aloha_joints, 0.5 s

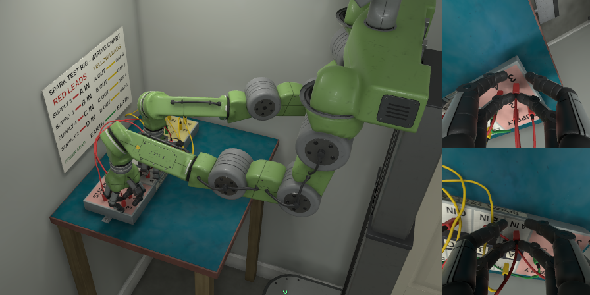R joints -26 25 56 14 34 -109 -45, 599 52 73, 9 3 -100, -27 96 0, 24, tips 18 -20 147, 18 20 147, -18 9 143, -18 -9 143. L joints 2 11 64 26 43 -119 -83, 612 202 73, 8 -5 -100, 53 85 0, 26, tips 18 21 146, 18 -21 147, -18 -9 142, -18 9 142. Torso joints 739. Base. Camera 20 1010 1092, 26 -72 -64, -93 -36 2
[0.034, 0.190, 1.122, 0.449, 0.756, -2.071, -1.451, 0.20, 0.018, 0.021, 0.146, 0.018, -0.021, 0.147, -0.018, -0.009, 0.142, -0.018, 0.009, 0.142, -0.454, 0.442, 0.976, 0.243, 0.601, -1.905, -0.782, 0.19, 0.018, -0.020, 0.147, 0.018, 0.020, 0.147, -0.018, 0.009, 0.143, -0.018, -0.009, 0.143, 0.739, 0.000, 0.000, 0.000]

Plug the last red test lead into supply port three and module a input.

[0.033, 0.193, 1.121, 0.444, 0.758, -2.075, -1.447, 0.13, 0.018, 0.017, 0.146, 0.018, -0.017, 0.147, -0.018, -0.019, 0.147, -0.018, 0.019, 0.147, -0.453, 0.452, 0.969, 0.235, 0.607, -1.910, -0.781, 0.15, 0.018, -0.018, 0.146, 0.018, 0.018, 0.146, -0.018, 0.020, 0.148, -0.018, -0.020, 0.147, 0.739, 0.000, 0.000, 0.000]
